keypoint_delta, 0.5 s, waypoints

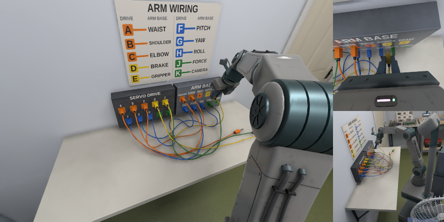R 245 328 590, -17 87 46, 94 1 34, 13. Base. Head 6 36. Camera 464, 0 58 81, 100 0 0

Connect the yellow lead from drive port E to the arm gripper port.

R495504509513499509489498500 B500500500
